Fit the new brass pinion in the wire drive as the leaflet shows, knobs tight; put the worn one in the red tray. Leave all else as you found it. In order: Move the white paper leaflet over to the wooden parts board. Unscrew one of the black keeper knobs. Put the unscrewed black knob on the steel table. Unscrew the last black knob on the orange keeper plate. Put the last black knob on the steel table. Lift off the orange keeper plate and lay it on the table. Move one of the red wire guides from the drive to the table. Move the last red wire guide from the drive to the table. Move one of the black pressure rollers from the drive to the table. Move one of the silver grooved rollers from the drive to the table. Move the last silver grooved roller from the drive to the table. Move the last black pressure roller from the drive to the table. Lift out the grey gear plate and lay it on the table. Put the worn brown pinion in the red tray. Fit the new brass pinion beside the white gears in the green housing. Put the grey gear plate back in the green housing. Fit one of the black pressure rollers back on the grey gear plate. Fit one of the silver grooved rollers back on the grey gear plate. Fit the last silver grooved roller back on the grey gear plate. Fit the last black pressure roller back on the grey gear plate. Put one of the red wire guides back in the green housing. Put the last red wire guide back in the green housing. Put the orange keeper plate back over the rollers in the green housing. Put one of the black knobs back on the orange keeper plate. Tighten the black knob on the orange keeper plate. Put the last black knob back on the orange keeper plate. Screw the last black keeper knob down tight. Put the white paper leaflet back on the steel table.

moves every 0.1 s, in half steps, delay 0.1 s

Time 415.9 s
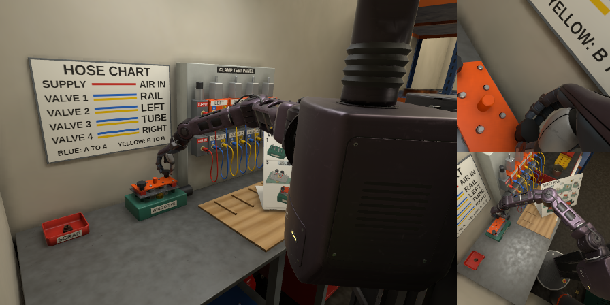C517 R443593481500600500411500546028t513518605i520558606m505559606r491533555l482533550e521527446

Rt500499500i500499500m500497500
Rt501510498i499495499m500496498l500500499
Rt502522494i498491497m500493496r500500498l500500498
Rt503530489i498487495m500489494
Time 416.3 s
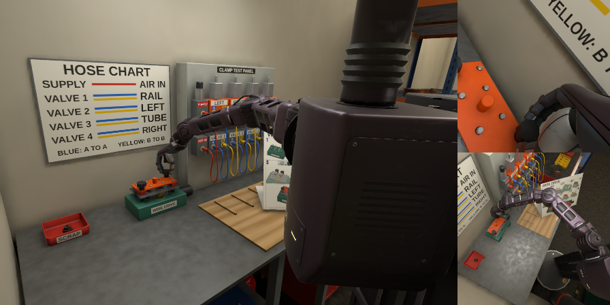C517 R442593481500600500411500546025t513518605i520556606m505556606r491533555l482533550e521527446

Rt503528490i498486495m500488495r500500497l501500498
R500498497i498485495m500487495l501500498
R500498497501502502500r500500498
R500498497501506502500t502527490r500500498l500500498
R500498497500510500500
